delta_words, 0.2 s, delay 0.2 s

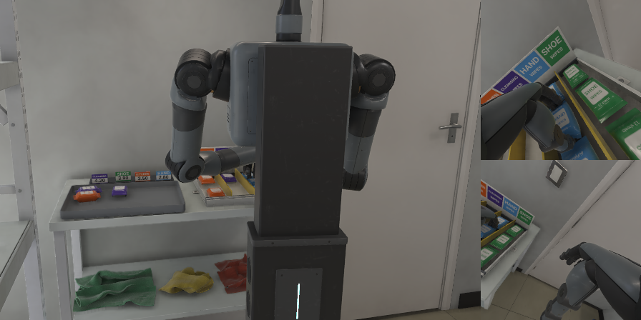R 391 259 1530, 0 100 0, -10 0 99, 96, tips 17 -13 122, 29 106 123, 6 107 125, -18 107 121. L 63 481 1615, 0 100 -1, 22 -1 -98, 58, tips 16 -9 124, 27 -83 125, 6 -83 125, -13 -41 65. Base. Camera 511, 0 24 97, 100 -2 0

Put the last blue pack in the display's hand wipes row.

R right 0 L left 1 down 4 away 2 tipaway 0 close 3t500497500i500501500m500501500r500500499 B500500500
